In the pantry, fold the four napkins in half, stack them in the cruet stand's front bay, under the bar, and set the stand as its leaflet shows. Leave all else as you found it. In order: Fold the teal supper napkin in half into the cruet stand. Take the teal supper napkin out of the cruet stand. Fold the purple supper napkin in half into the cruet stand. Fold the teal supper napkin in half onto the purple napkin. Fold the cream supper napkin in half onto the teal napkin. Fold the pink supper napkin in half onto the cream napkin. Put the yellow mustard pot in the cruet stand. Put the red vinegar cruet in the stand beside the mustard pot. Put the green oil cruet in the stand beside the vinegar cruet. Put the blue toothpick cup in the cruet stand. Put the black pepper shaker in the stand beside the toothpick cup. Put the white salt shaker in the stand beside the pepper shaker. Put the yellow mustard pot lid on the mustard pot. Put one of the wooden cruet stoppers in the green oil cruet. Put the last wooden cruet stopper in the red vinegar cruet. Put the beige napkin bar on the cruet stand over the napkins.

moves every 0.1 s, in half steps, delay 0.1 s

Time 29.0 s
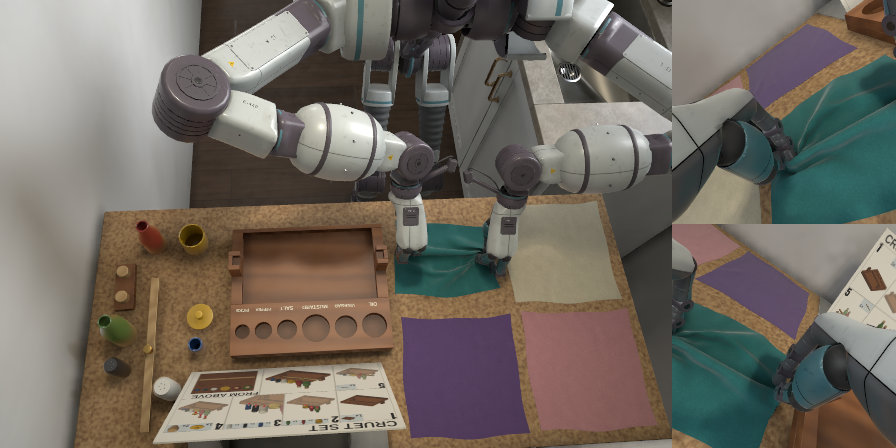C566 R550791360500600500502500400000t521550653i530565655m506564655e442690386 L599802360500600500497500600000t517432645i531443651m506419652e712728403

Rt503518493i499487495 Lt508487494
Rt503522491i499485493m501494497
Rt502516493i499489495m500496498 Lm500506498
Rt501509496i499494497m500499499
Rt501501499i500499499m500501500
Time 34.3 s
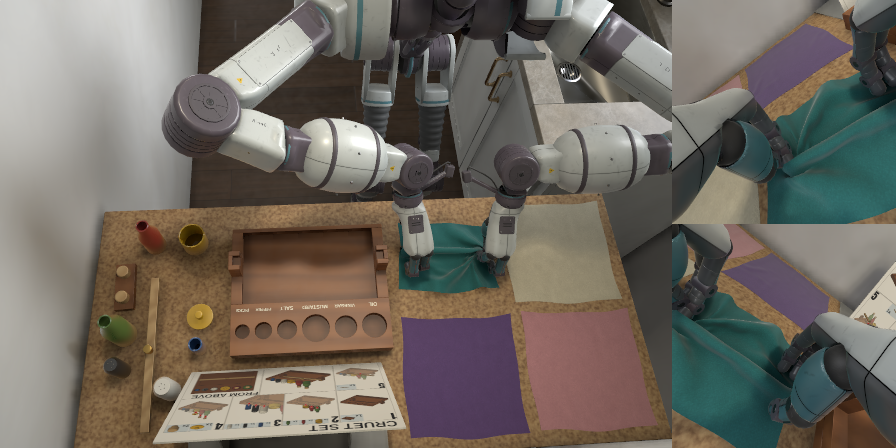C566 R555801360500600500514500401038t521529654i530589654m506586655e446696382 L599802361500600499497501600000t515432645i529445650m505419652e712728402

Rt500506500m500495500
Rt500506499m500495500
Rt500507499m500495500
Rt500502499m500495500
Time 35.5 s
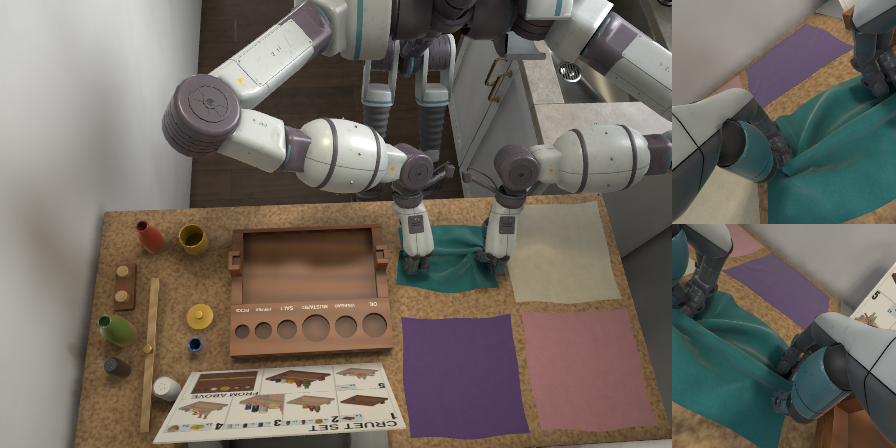C566 R555802360500600500514500401019t522541651i530586654m506575653e446696382 L599802361500600500497500600000t515432645i529445650m505419652e712728402

hold
Ri500498500
Rt500501500i500497500m500499500
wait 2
R500506500t500501500m500499500
hold
Rt500501500
R500504502i500497500
hold
Rt500501500m500499500
Ri500496499
R500500500
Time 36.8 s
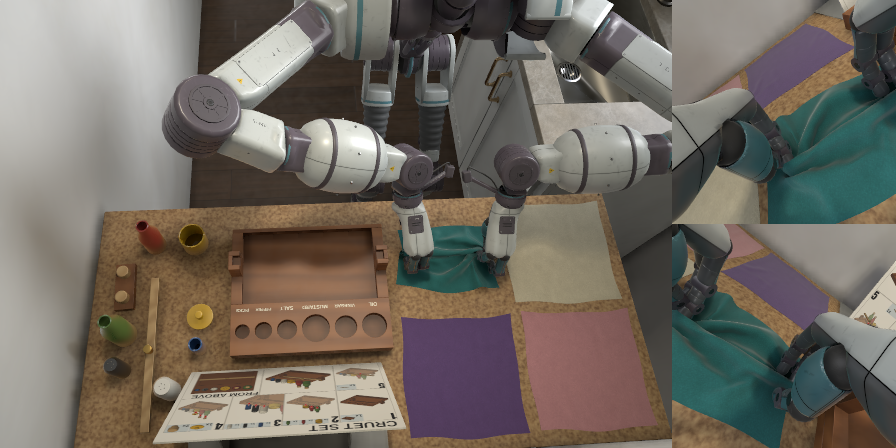C566 R555802360501600499514499401014t522544651i530585654m506572653e446696382 L599802361500600500497500600000t515432645i529445650m505419652e712728402

Rt500501500m500499500
R500500500
Ri500499500
Rt500501500m500499500
hold
Ri500499500
Rt499501500m500499500
Ri500499500
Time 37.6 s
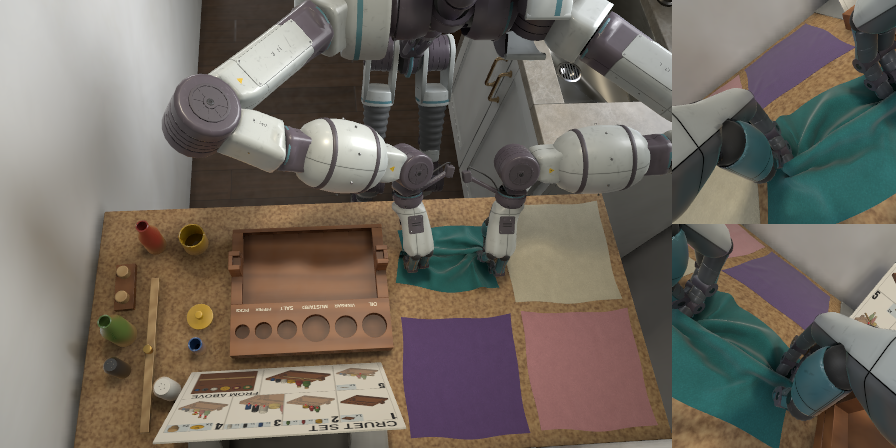C566 R555801360500600500514500401008t522546651i530580653m506570653e446696382 L599802361500600500497500600000t515432645i529445650m505419652e712728402

Rt500502500i500499500
Rm500499500
Ri500499500
Rt500501500i500498500m500498500
Rt500501500
hold
Rt500502500i500499500m500499500
Ri500499500
Ri500498500m500499500
Rt500502500m500498500
hold
Ri500498500
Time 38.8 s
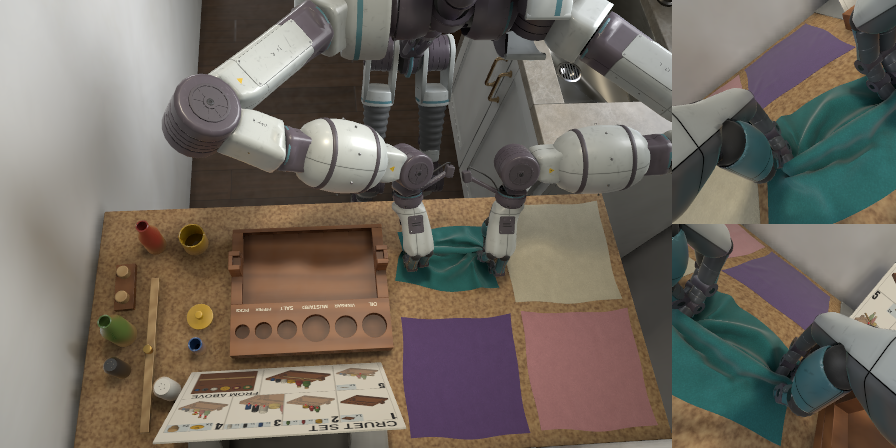C566 R555801360500600500514500401002t522549652i530576654m506567654e446696382 L599802361500600500497500600000t515432645i529445650m505419652e712728402

Rt500503499m500498499
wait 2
R500500500i500499500m500498500 L502504501
R500496500 L502502501
R500490500 L500496500
R500486500i500498499 L500488500
R500480500 L500478500
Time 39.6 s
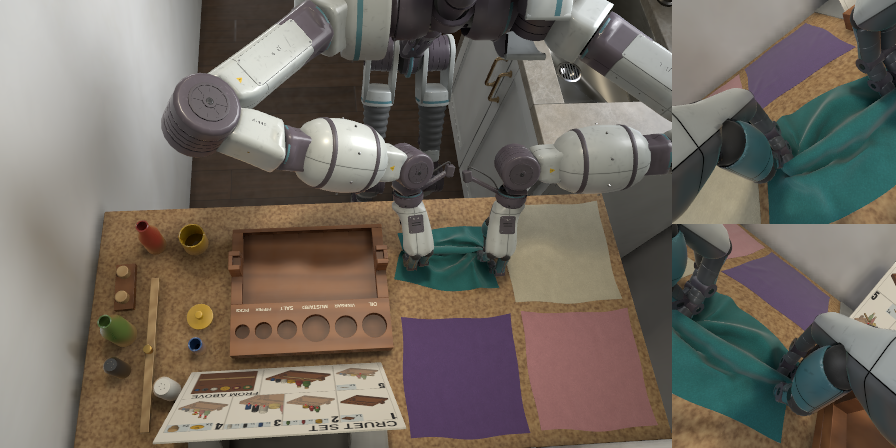C566 R555800360500600500514500401000t523550651i530575654m506566654e446695382 L599802361500600500497500600000t515432645i529445650m505419652e712727403

R500474500 L502472501m501506498
R500470500 L500470502
R500470500 L500470502
R500470500 L500468500e500478500
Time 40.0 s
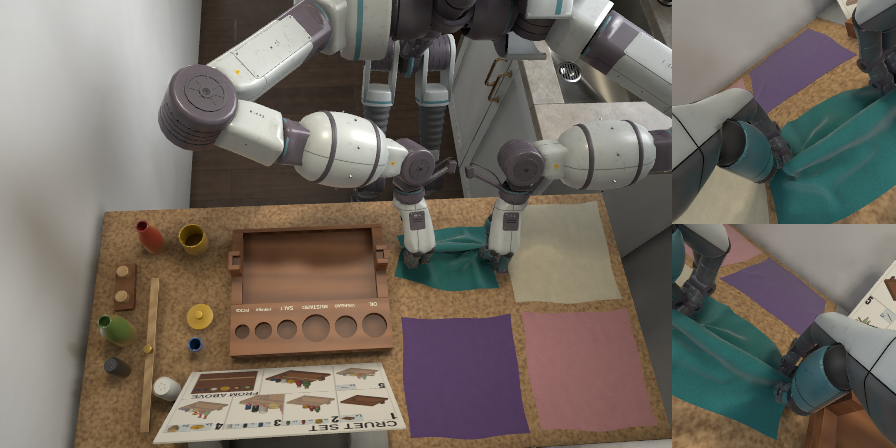C566 R555795360500600500514500401000t523550651i530574653m506566654e445690384 L599796361500600500497500600000t515432645i529445650m506419652e713724403

R498470500 L501468498e502474501
R498470500 L502470500
R500470500 L500470500
R500470500 L500470500
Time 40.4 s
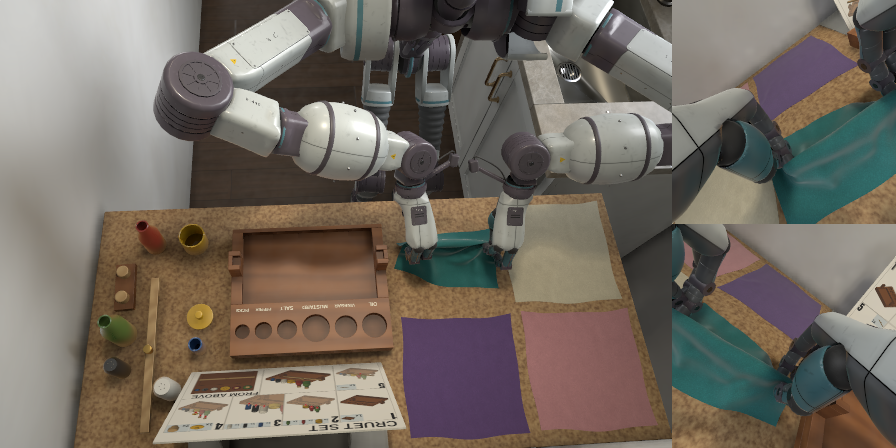C566 R554788360500600500514500401000t523550651i530574653m506566654e444686387 L599789361500600500497500600000t515432645i529445650m506419652e713720404

R500470500 L500468500
R500470500 L502468500
R500468498 L500470502
R498470500 L500470502
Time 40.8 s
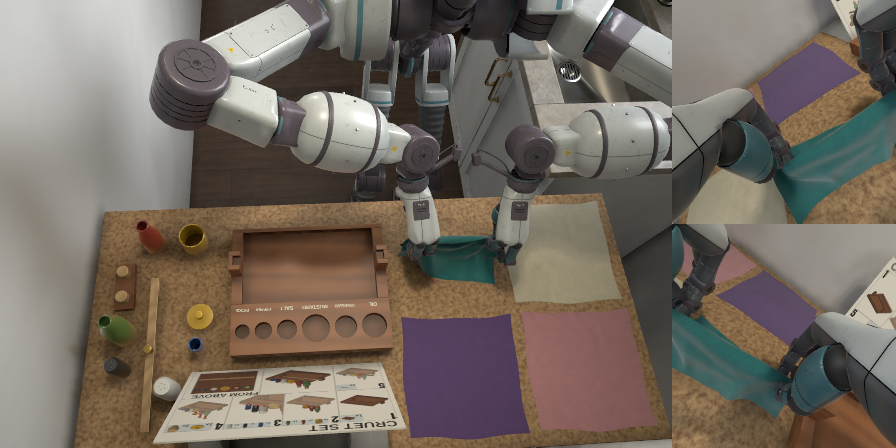C566 R555782360500600500514500401000t523550651i530574653m506566654e443682390 L599783361500600500497500600000t515432645i529445650m506419652e713717404

R498470500e495486512 L500470500e502476500
R500470500e499488511 L502468500
R500470498e497482513 L500468500
R500470498500502502500e496484509 L502470500502500500500
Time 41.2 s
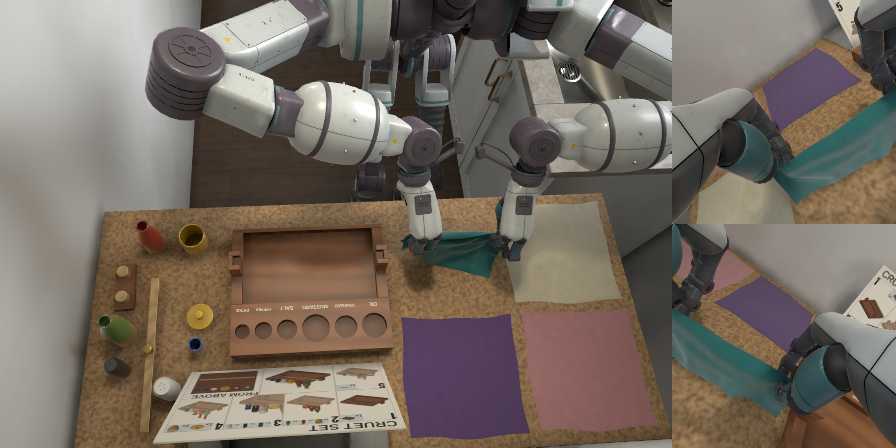C566 R554775360500600500514500401000t523550651i530574653m506566654e441678392 L599776361500600500497500600000t515432645i529445650m506419652e714713405

R498470500e497484511 L502470500
R500470500 L500468500
R500470500 L500470502
R498472500 L500470500
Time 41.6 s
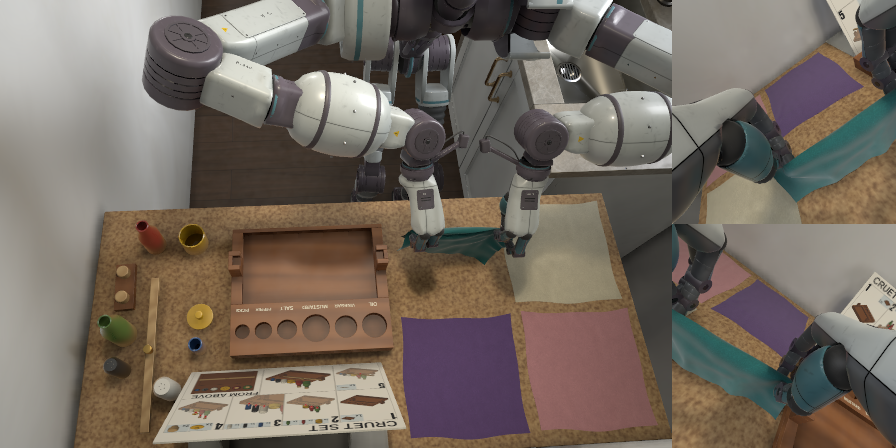C566 R554769360499600500513500401000t523550651i530574653m506566654e441675395 L600770361500600501497499600000t515432645i529445650m506419652e714709406

R498478500 L500476500
R500484500 L500484500
R500490498 L502490500
R500494500 L502494500
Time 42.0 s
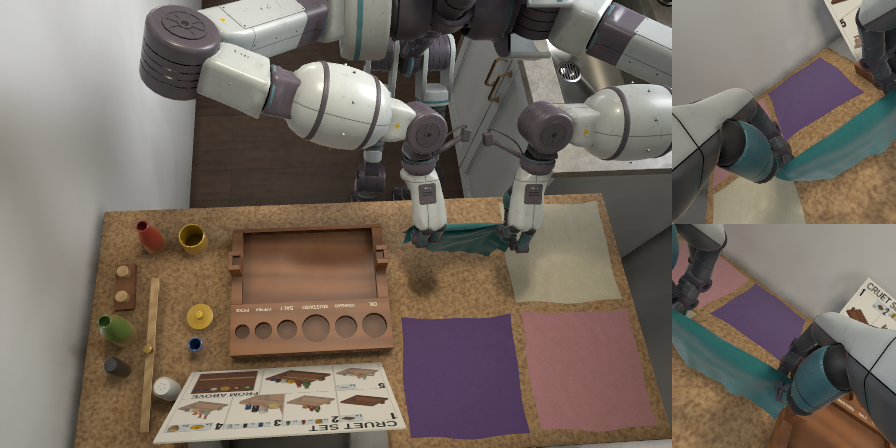C566 R554765360499600500513500401000t523550651i530574653m506566654e440672396 L600765361500600501497499600000t515432645i529445650m506419652e714708406

hold
hold
hold
hold
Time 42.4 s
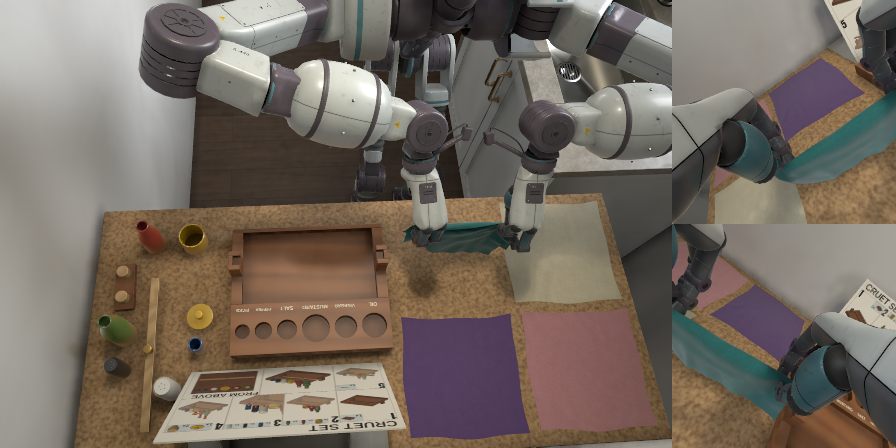C566 R554764360499600500513500401000t523550651i530574653m506566654e440672397 L600765361500600501497499600000t515432645i529445650m506419652e714708406

hold
hold
hold
hold
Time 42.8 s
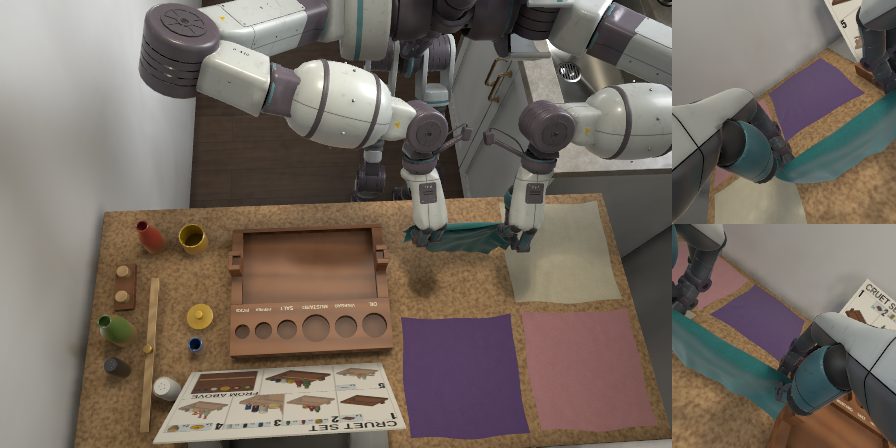C566 R554764360499600500513500401000t523550651i530574653m506566654e440672397 L600765361500600501497499600000t515432645i529445650m506419652e714708406

hold
R497494497500500498500 L499494496
R496486493 L496486493
R493474487500498498500 L491474490498500500500
R490466484 L488464486498498499500
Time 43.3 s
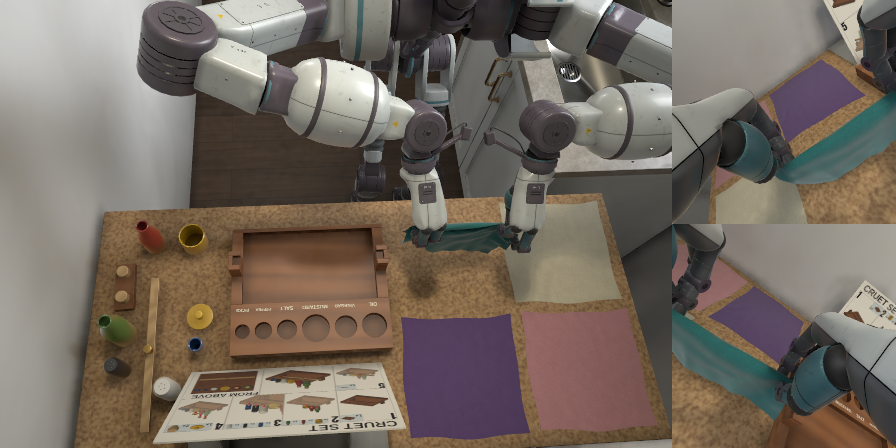C566 R553761358500600500513500401000t523550651i530574653m506566654e439672399 L599762360500600500497500600000t515432645i529445650m506419652e713706405

R484454477498496499500 L485452481496496499500
R476446471496496499500e468498535 L477444475e474460480
R463456468496498499500e460510537 L465454470496498499500e464462470
R452470465 L452468467496498499500e454468458
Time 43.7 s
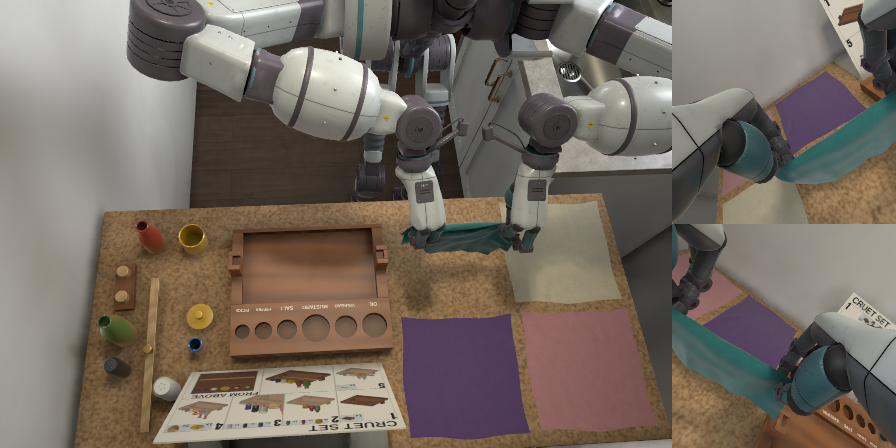C566 R549751353501600497516497401000t523550651i530574653m506566654e432671406 L595752355500600497495503600000t515432645i529445650m506419652e708699401

R442488465498500499500 L442486467
R436496469496498499500 L434494469496500499500
R433502474 L432502476
R432500476498500499500e450542548 L433500480
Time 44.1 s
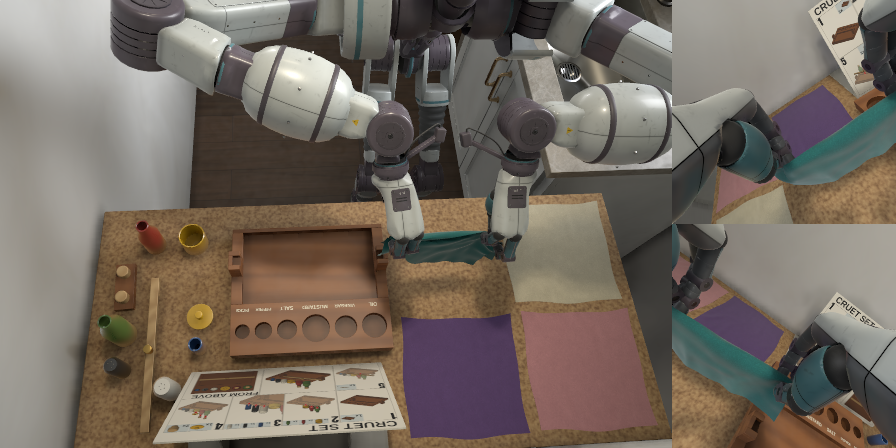C566 R536750346501600496516496401000t523550651i530574653m506566654e422677415 L581750348501600495495505600000t515432645i529445650m506419652e695697389

R433500480e452544547 L433500480498500500500e435488455
R432502482498500500500e456542548 L432502482e433488457
R432500482e459538550 L430500483498500500500e433490457
R432502482498502500500 L430500483498500500500e434494461
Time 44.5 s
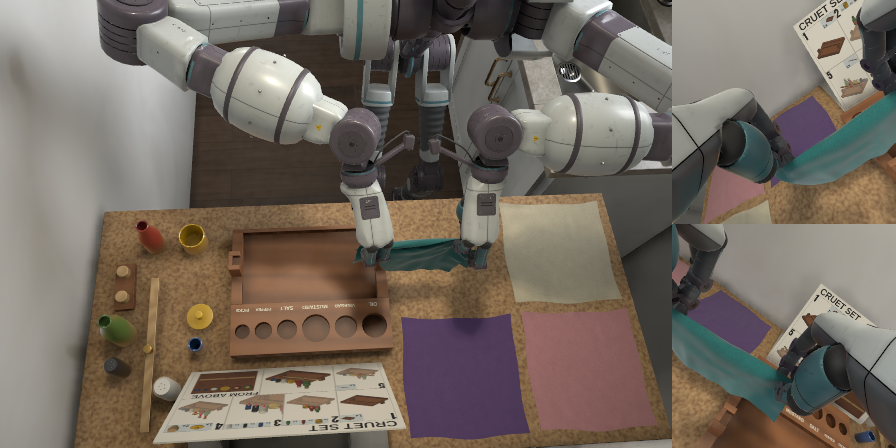C566 R521750342501600495516495401000t523550651i530574653m506566654e413685425 L567750344501600495495505600000t515432645i529445650m506419652e681695380

R432500482 L430500483e431492464
R430502483498500499500 L430502485498500500500e430494466
R430500483 L430500485496500501500e432494470
R430504485498500500500 L431502487
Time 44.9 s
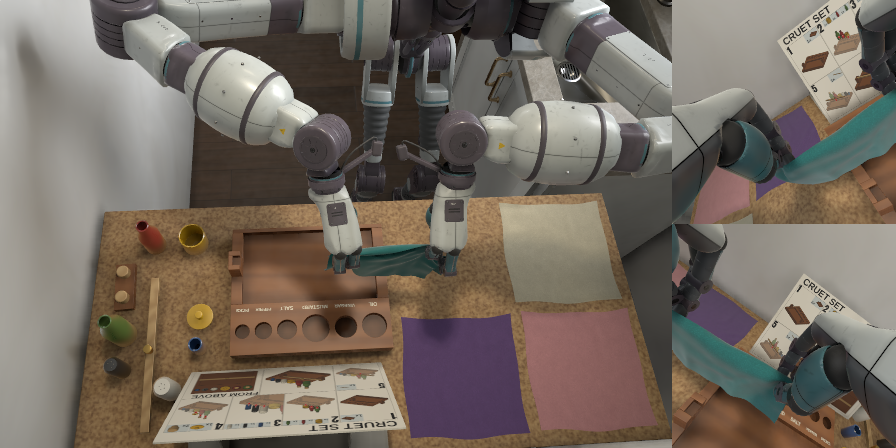C566 R507750338502600494516494401000t523550651i530574653m506566654e406693435 L552750341501600494494506600000t515432645i529445650m506419652e666693373

R430502485 L431502487
R430502485498500500500 L431504487498500500500
R430502485 L430502485e427496479
R431506487498500500500 L430504485e430494483
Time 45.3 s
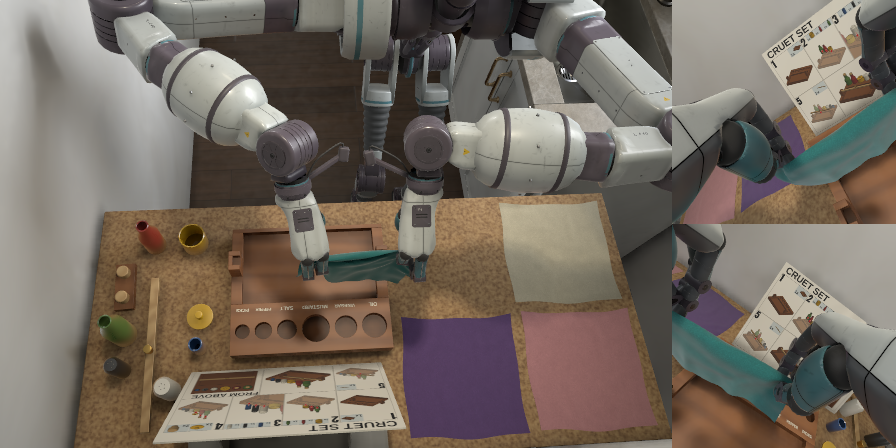C566 R492751335502600493516493402000t523550651i530574653m506566654e401701444 L538751338501600493494507600000t515432645i529445650m506419652e651693368

R433514486 L433514486496500501500e434502484
R437526487498500499500 L435526488e436514483
R441536488496500499500 L441536488e438520485
R446542489 L446542489498502500500e445518487
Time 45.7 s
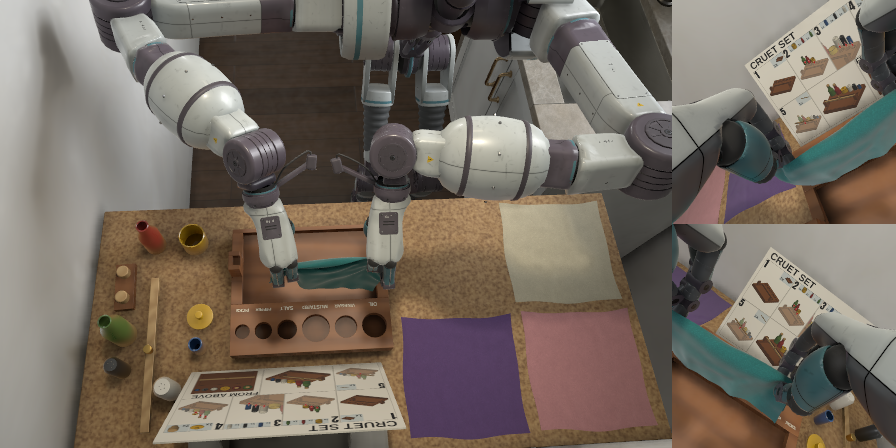C566 R478755332502600491516491402000t523550651i530574653m506566654e398709452 L524755335501600491494509599000t515432645i529445650m506419652e637695364

R455542493 L457542492e456524490
R466530494498502500500 L466528494496500501500e466516494
R478520495 L479522497
R487512497 L485512498
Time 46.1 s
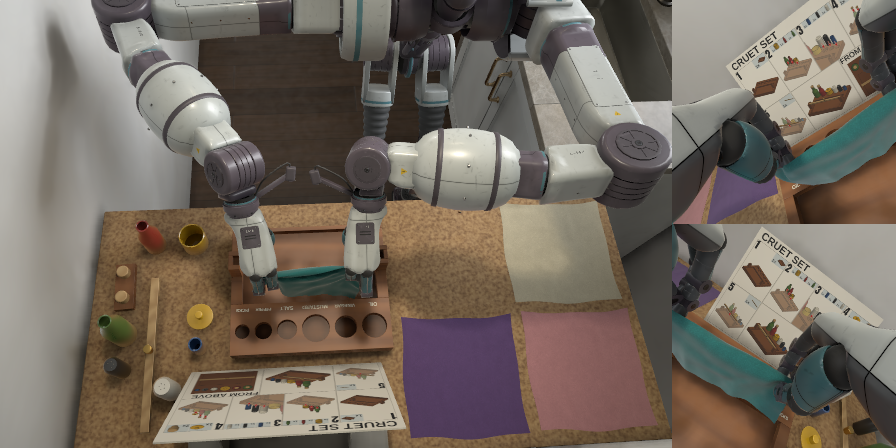C566 R470762331502599490516490402000t523550651i530574653m506566654e397714456 L516762334501599490495510599000t515432645i529445650m506420652e629699363

R494508500 L494508500
hold
hold
R500500500
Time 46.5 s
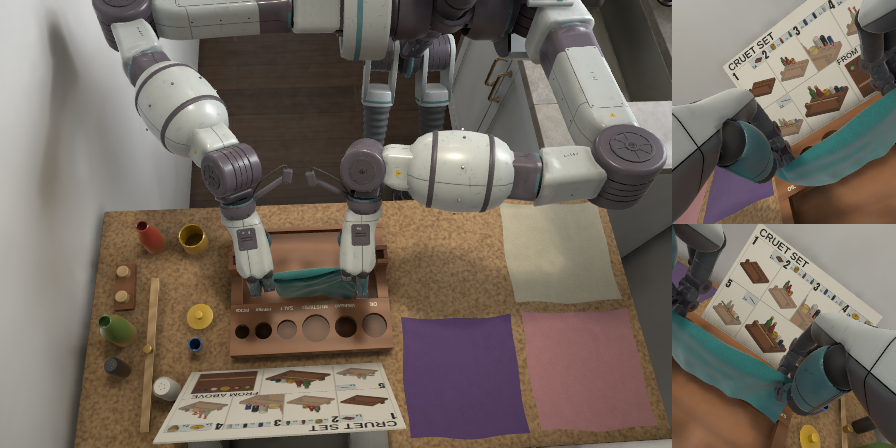C566 R470763331502600490515490402000t523550651i530574653m506566654e397715457 L515763333501599490495510599000t515432645i529445650m506420652e628699362

L500500500
hold
hold
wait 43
R500504502 L500504500
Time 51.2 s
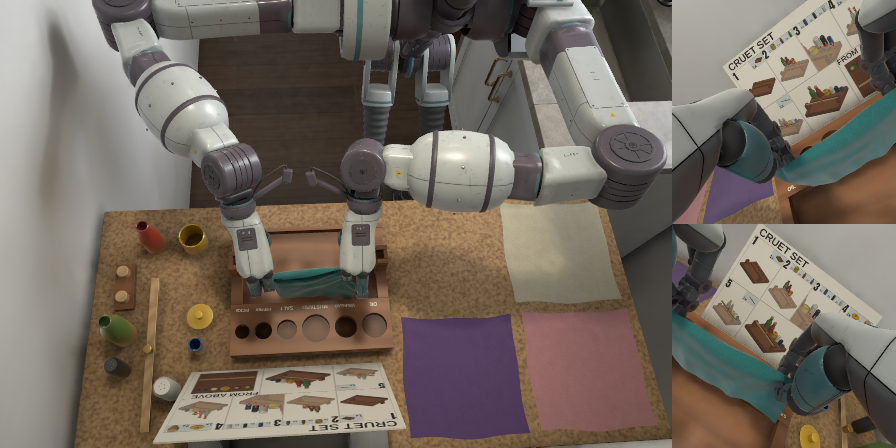C566 R470763331502599490515490402000t523550651i530574653m506566654e397715457 L515763333501599490495510599000t515432645i529445650m506420652e628699362

R500508502 L500508502
R499514504 L501514504
R499518504500498500500 L501518506
R500526508 L500526508
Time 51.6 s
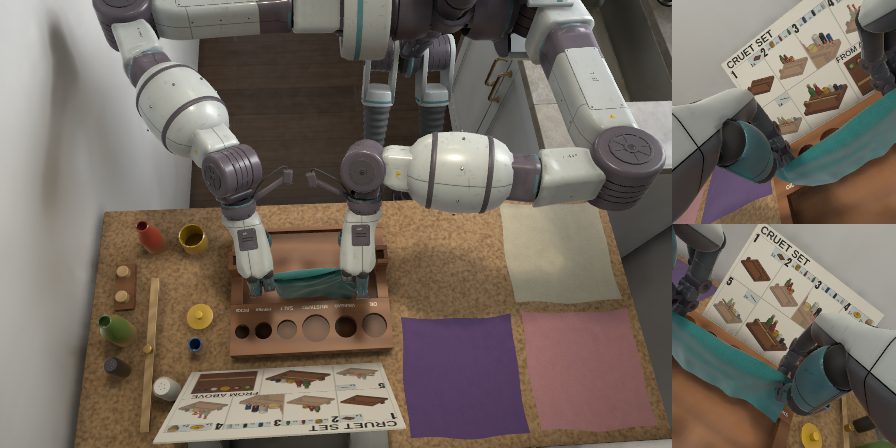C566 R470766332502600490516490402000t523550651i530574653m506566654e396715457 L515766334501599490495510599000t515432645i529445650m506420652e628701362

R501530510 L501530510
R500532515 L501534514
R498530517 L500532516e493514498
R499530519 L499530519e491512498
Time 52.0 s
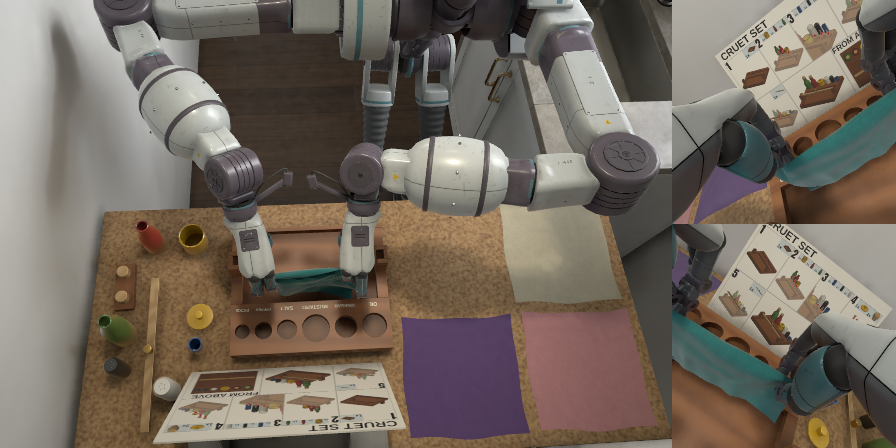C566 R469772334502600490516490402000t523550651i530574653m506566654e396718460 L516773337501599490495510599000t515432645i529445650m506420652e628705361

R499530519 L499528519e491512498
R499528521 L499528521e491514498
R500530523 L499530521e491516498
R500524523 L498526523e489514499
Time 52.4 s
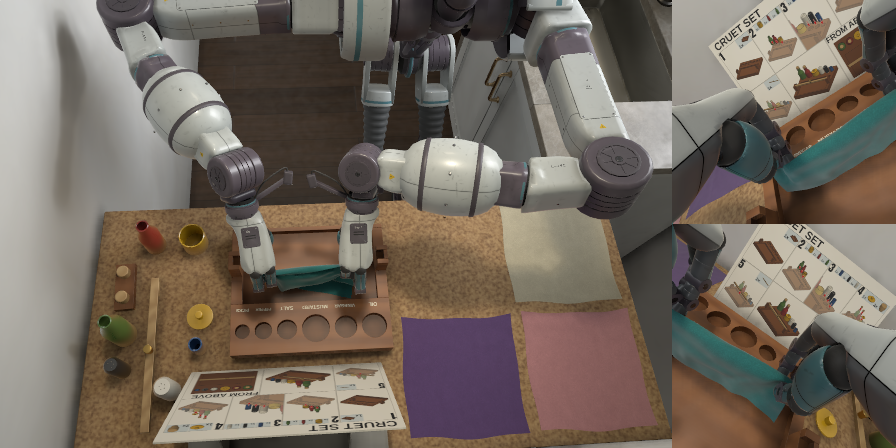C566 R469778339502599490516490402000t523550651i530574653m506566654e395722464 L515778341501599490495510599000t515432645i529445650m506420652e627708361

R498526523 L498528525e489514499
R498526525 L498528525e491514498
R498524525 L498524525e489514499
R499524527 L499524527e489516499
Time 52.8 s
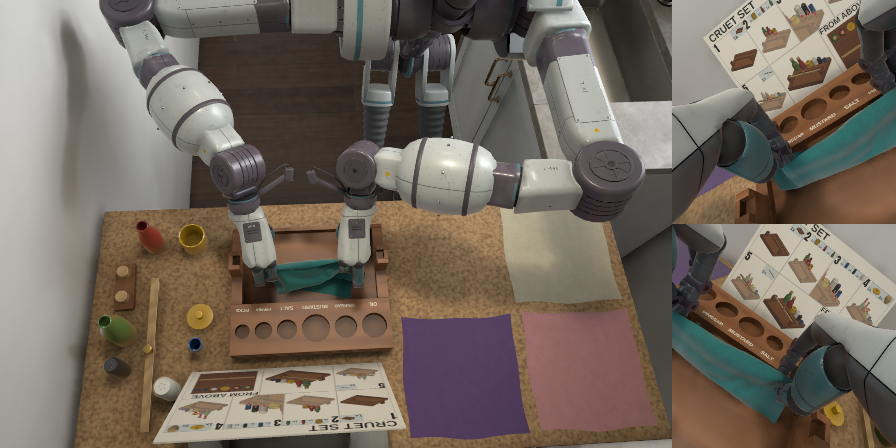C566 R469784344502599490516490402000t523550651i530574653m506566654e395726469 L515784347501599490495510599000t515432645i529445650m506420652e625710361

R499522527 L499522527e487514499
R499520527 L499520527e487512499
R497522530 L499522529e487512499
R497520530 L497520530e485510500
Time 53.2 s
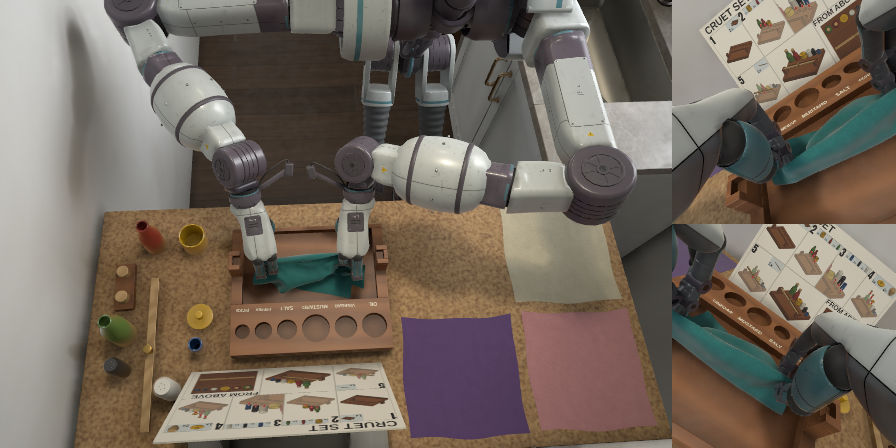C566 R468788350502599490516490402000t523550651i530574653m506565654e395731475 L515788352500599490495510599000t515432645i529445650m506420652e623713360

R500518531 L497518530
R500516531e502516532 L500518531
R500514531 L500516531
R499512527 L499512527
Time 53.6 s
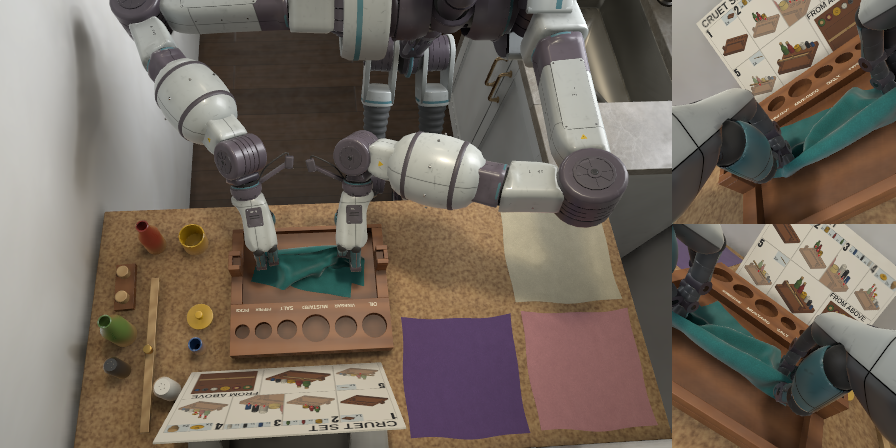C566 R468792356502599490516490402000t523550651i530574653m506565654e396735482 L514792359500599490495510599000t515432645i529445650m506420652e620715360

R497510521 L498510523
R498506515 L498506515
R500504508 L500504508
R501502504 L501502504
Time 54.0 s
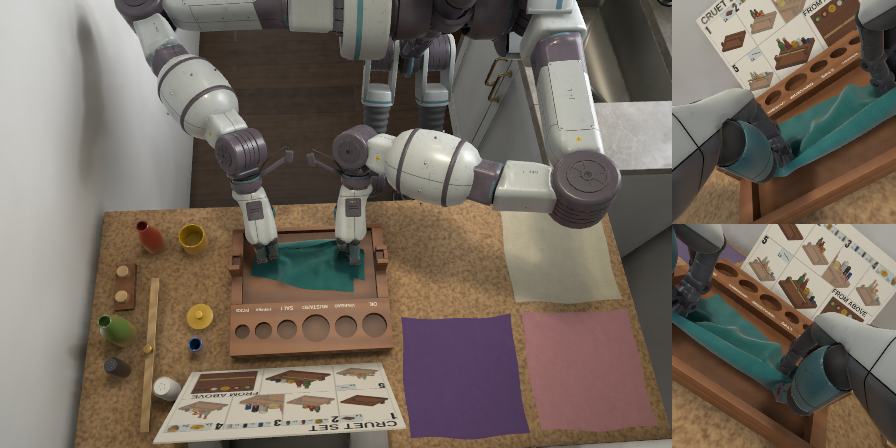C566 R468793360502599490517490402000t523550651i530574653m506565654e396738486 L514794362501599490495510599000t515432645i529445650m506420652e619717360

hold
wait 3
Lt509488494i499510495
Rt499494501i500505501m499507501 Lt508502501i500498500m500501500
Rt499481502i500514501m499519501 Lt504526506i500478504m500492501
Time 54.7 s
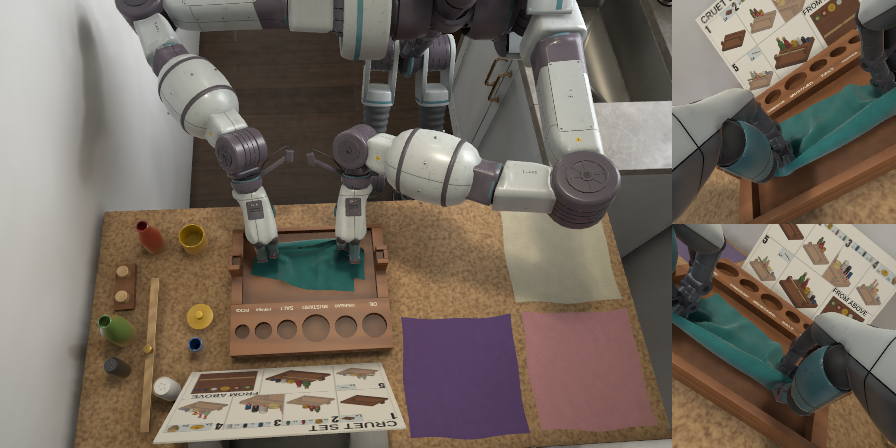C566 R468794360502600490517490402001t523549651i530575653m506567654e396738486 L514794363501599490495510599000t517432645i531446650m506421652e619717360

Rt499474502i500518502m500525501 Lt501543508i500465505m500486502
Rt499479501i500514501m500519500 Lt501542508i500470505
Rm500511500 Lt505529504i499476502
Rt500496500 Li499490500
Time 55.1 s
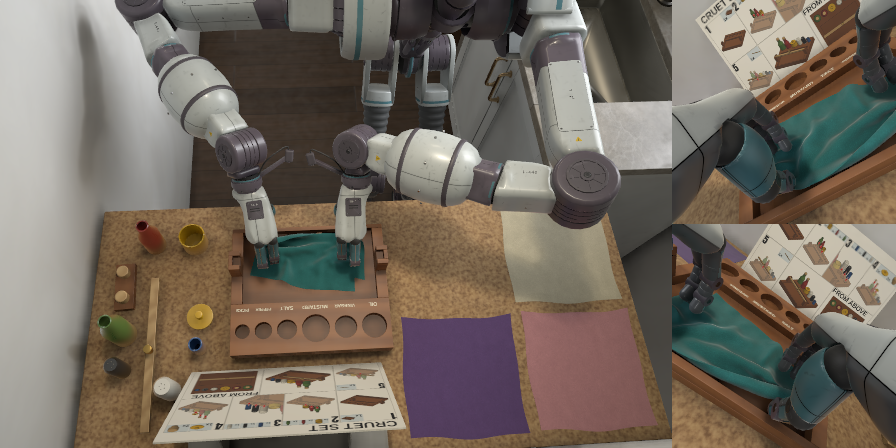C566 R468794360502600490517490402046t521526653i530593655m506591655e396738486 L514794363501599490495510599043t518473653i530413655m506407654e619717360

Rt500496500
Rt500496500
Rt500495500
hold
Rt500494501
R499500502t500494501
Rt500493501 L499498502
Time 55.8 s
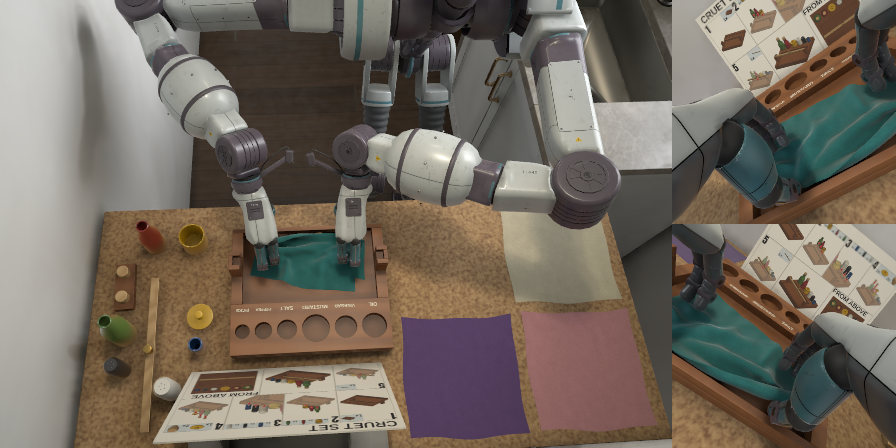C566 R468793359502600490516490402048t522525653i530593655m506593655e396738486 L514794363501599490495510599050t521477653i530407655m506407654e619717360

R499498504
R500498506t500492501 L499496504
R500496508 L500494506
R500492508t499490501 L500492506
R501488510t499489500 L500490506
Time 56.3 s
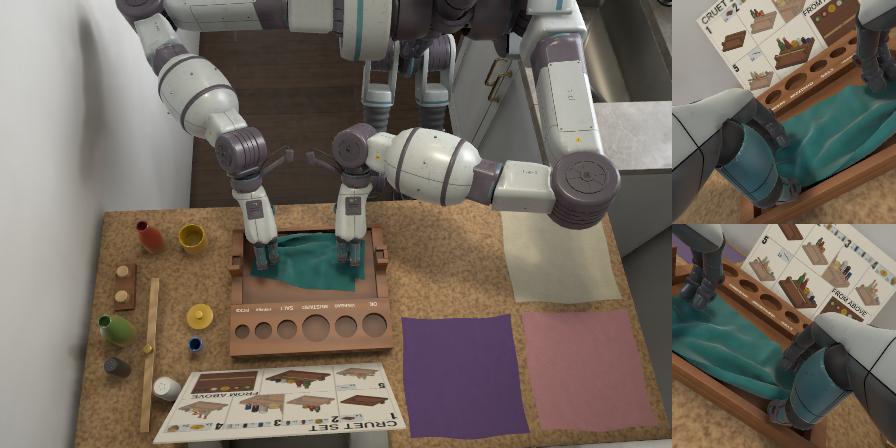C566 R468793360502599490516490402046t522527653i530593655m506593655e396739487 L514793363501599490495510599049t521476653i530407655m506407654e619717360

R501482510t499488500 L500484508
R501482510t499488500 L500480506
R500476506 L501474504e500480502
R500468502t500503500 L500470502e500476502
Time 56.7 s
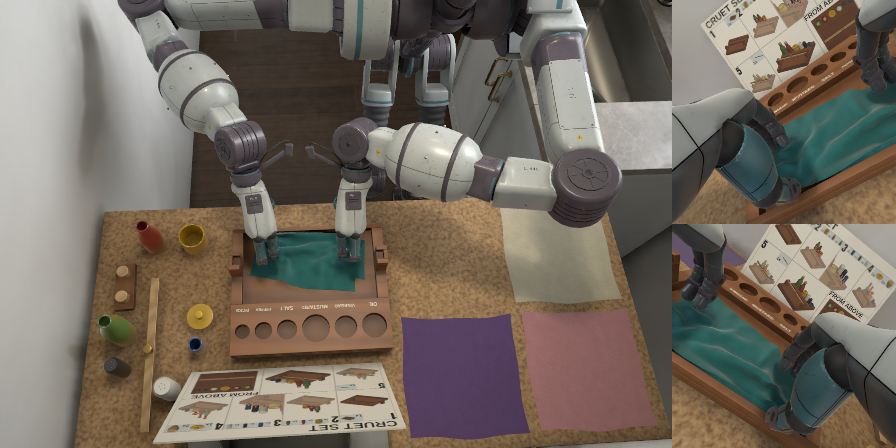C566 R468789362502599490516490402058t520515653i530593655m506593655e397740489 L514789364501599490495510599049t521477653i530407655m506407654e619714360

R500462500t501507500 L500462502e502476501
R500462502t501507500 L500460502e502478501
R500456500 L500456500e503472503
R500458500t500502500 L500460500
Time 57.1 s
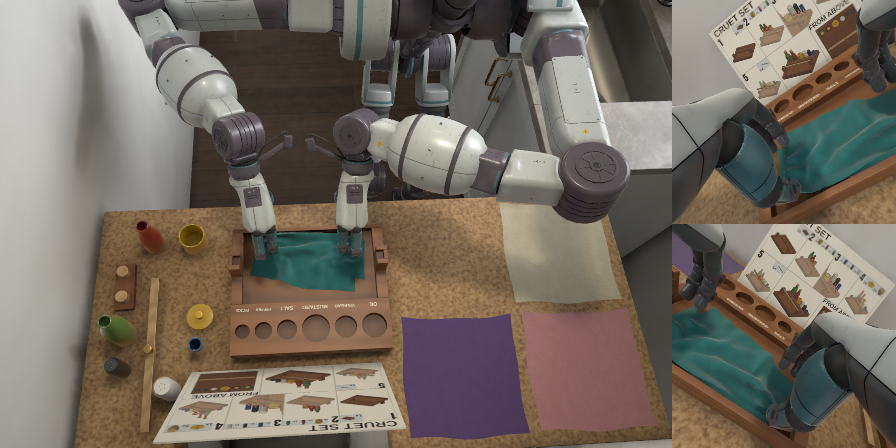C566 R468780362502599490516490402051t521522653i530593655m506593655e397740488 L514780365500599490495510599049t521477653i530407655m506407654e619709361

R500464500 L500464500
R500474500 L500472500
R500478498 L500476498
R500484498 L500484500
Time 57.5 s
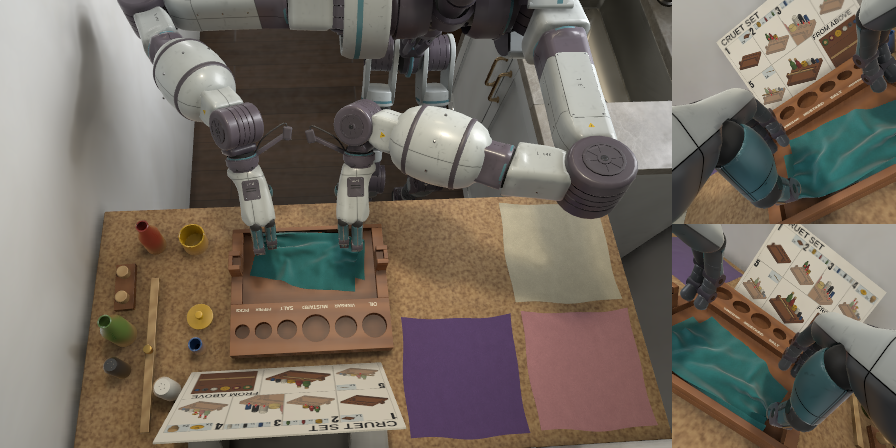C566 R468774362502600490516490402051t521522653i530593655m506593655e396739487 L514774365500599490495510599049t521477653i530407655m506407654e620706361

R500492500 L500494500
hold
hold
Ri500499500m500499500 Lt500499500
R500502498500502500500 L499502496
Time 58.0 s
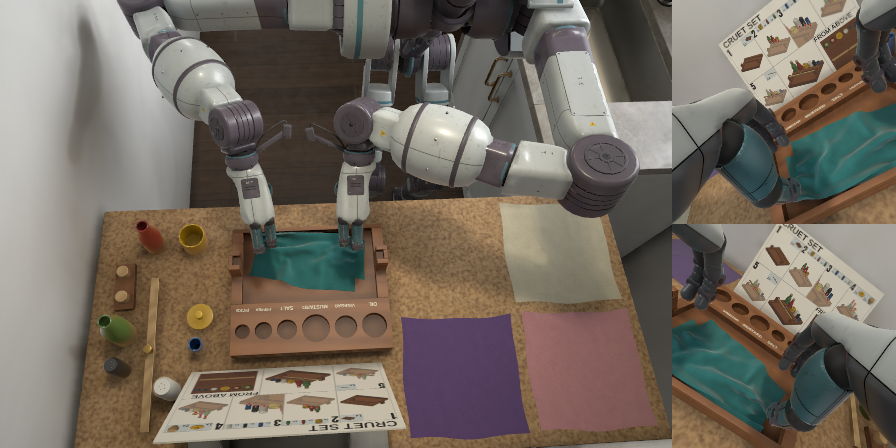C566 R468773362502600490516490402050t521522653i530593655m506593655e396739487 L514773365501599490495510599049t521477653i530407655m506407654e620706361

R499504494502504501500t500504499i500496499m500498499 L499502490502500500500t500494500i500504500m500501500
R498506490504506501500t500501500i500497500m500498500 L499506480t500499500i500502500
R497508486506508500500t500501500i500499500m500499500 L499508471502502501500t500498500i500502500
R496516484511510501500t500504500i500497500m500498500 L499514463502502501500t501491499i500506499m500504500e512508499
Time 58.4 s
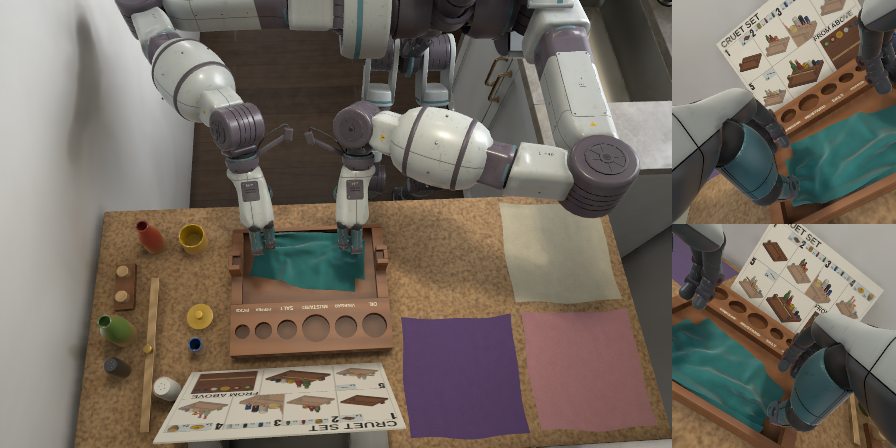C566 R467774360501600493512493401046t521524653i530590655m506591655e396736484 L513774361501600491495509599045t521474653i530409655m506408654e621707361

R495520481513512501500t500499500i500499500m500499500 L499520457504502501500t500501500i500501500m500502500e514508499
R495526479513512501500t500501500i500501500e495462454 L499526455504502501500t500502500i500499500e515510500
R494528477511512501500i500502500 L499526455504502501500e510518499
R497538480511512501500i500501500 L499532463e508524498
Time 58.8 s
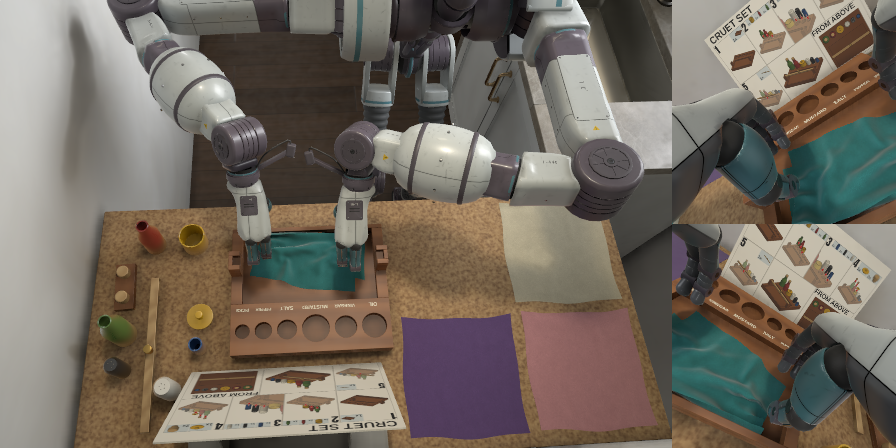C566 R466779356500600502504502400045t522525653i530590655m506590655e395729475 L513779352501600494496506600043t521473653i530410654m506410654e624709361

R496544483511512501500 L498542469504502501500e508528498
R497544486509510502500 L497542472e506524499
R497542488506508500500 L498542478502500501500e504524499
R499540494 L501542487
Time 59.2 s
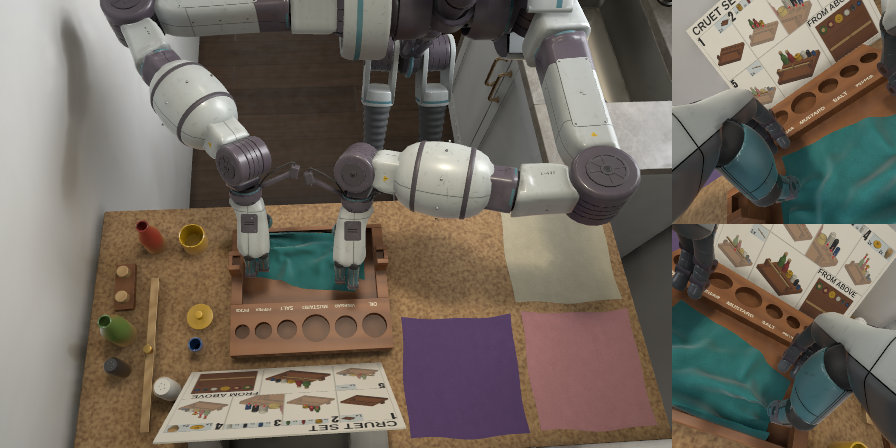C566 R466789354500600509496509400044t522526653i530590655m506590655e395725468 L513788346501600497497503600043t521474653i530410654m506410654e625715360

R499530496502502500500 L500532492
R498522499502502501500 L499524496500500500500
R500514498 L500514498
hold
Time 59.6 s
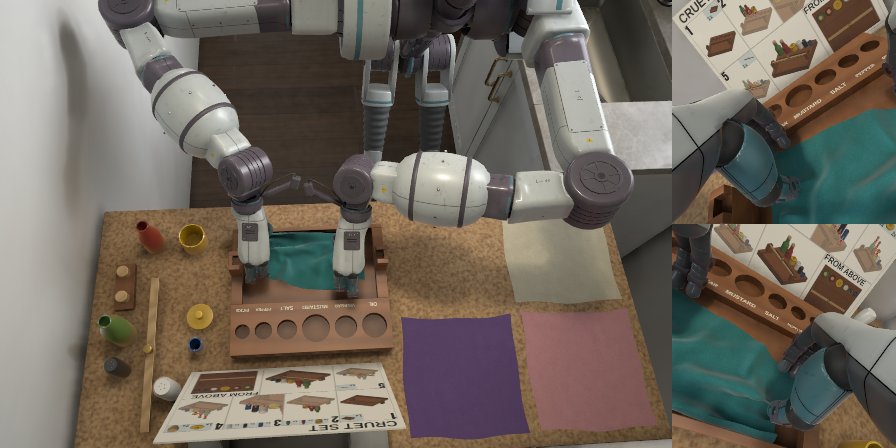C566 R465794353500599510495510401044t522526653i530590655m506590655e395724465 L513793345501600498497502600043t521474653i530410654m506410654e625718360

hold
hold
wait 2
R500504500
R500508500
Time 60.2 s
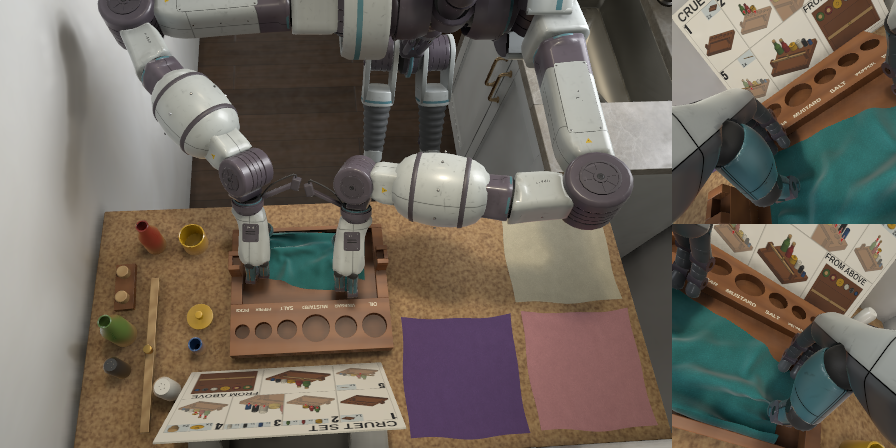C566 R465794353500600510495510401044t522526653i530590655m506590655e395724465 L513793345500600498497503600043t521474653i530410654m506410654e625718360

R500508500
hold
R500502502
R500504502
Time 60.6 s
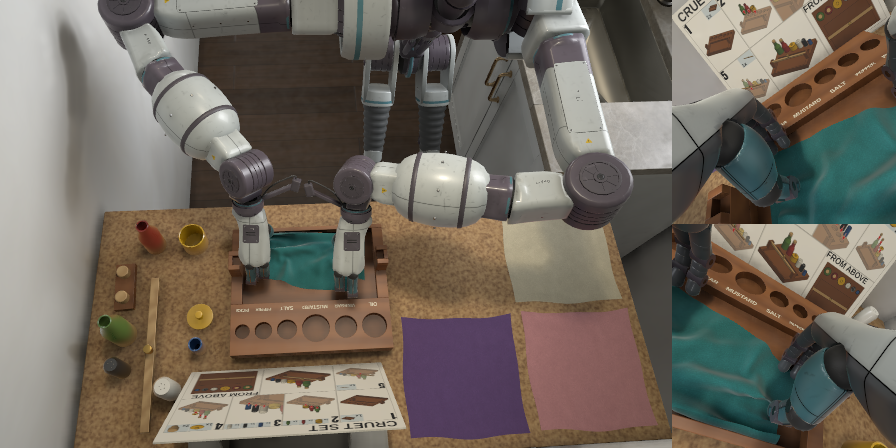C566 R465795353500600510495510401044t522526653i530590655m506590655e395724465 L513793345500600498497502600043t521474653i530410654m506410654e625718360

hold
hold
R498504500
hold
hold
